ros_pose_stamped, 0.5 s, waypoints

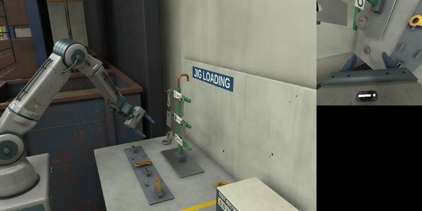R 648 240 138, 67 3 -74, -70 -32 -64, 78. Base. Camera 274 -911 639, 34 89 -30, 93 -37 -5
pose: {position: {x: 0.6478, y: 0.2398, z: 0.1379}, orientation: {x: -0.762, y: 0.540, z: -0.282, w: 0.219}}
gripper: {position: 0.0778}
base: {forward: 0.0000, left: 0.0000, turn_left: 0.000}

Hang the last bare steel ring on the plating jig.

pose: {position: {x: 0.6942, y: 0.2751, z: 0.1379}, orientation: {x: -0.446, y: 0.836, z: -0.116, w: 0.298}}
